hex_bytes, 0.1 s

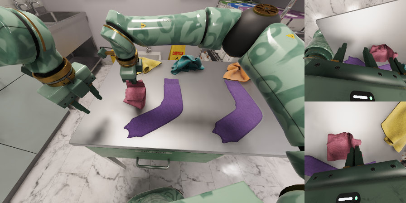R -80 284 357, -1 95 31, -1 -31 95, 3. L -203 266 215, 8 99 14, 46 -16 87, 49. Base. Head -12 50. Camera 1205, 0 77 64, 100 0 0

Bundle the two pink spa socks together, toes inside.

8017977F877A8047F7FCB8008008008008008008EE800800800800800
